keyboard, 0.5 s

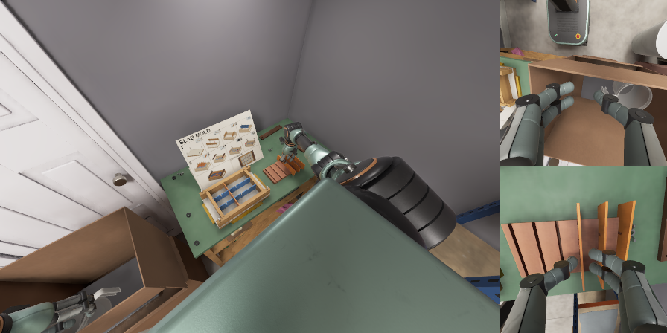R 218 759 613, 7 100 5, 82 -9 57, 15, tips 0 -17 145, 12 15 146, -12 15 147. L -420 545 -50, 10 99 8, -76 13 -64, 28, tips 0 23 145, 12 -22 146, -12 -22 146. Base. Camera 1687, 0 80 60, 100 0 0

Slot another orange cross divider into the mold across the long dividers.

R> f23 L> x1
